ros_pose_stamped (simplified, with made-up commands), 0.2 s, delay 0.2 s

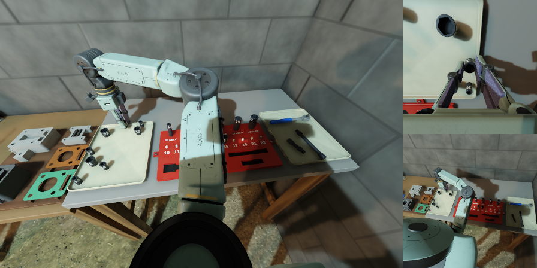R 751 249 39, 0 0 -100, 100 -2 0, 23. Base. Camera 235 -12 459, 68 -11 -73, -16 -99 0
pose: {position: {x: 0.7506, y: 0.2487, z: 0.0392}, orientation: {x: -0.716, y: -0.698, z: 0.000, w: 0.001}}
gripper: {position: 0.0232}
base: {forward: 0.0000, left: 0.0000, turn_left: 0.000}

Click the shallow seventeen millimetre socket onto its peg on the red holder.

pose: {position: {x: 0.7429, y: 0.2280, z: 0.1032}, orientation: {x: -0.716, y: -0.699, z: -0.001, w: 0.000}}
gripper: {position: 0.0000}
base: {forward: -0.0002, left: 0.0002, turn_left: 0.000}
